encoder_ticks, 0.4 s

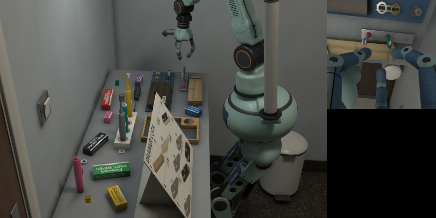R joints 44 13 120 8 42 65, 282 -272 172, 0 1 -100, -41 -91 -1, 38, tips 0 -27 147, 23 13 147, -23 13 146. Torso joints 288. Base. Camera 226 1716 1099, 6 -84 -53, -100 -8 0
2543,2196,3419,2136,2528,2792,38,0,-27,147,23,13,147,-23,13,146,288,0,0,2048

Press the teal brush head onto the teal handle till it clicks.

2572,2249,3427,2139,2466,2878,38,0,-27,147,23,13,147,-24,13,146,288,0,0,2048
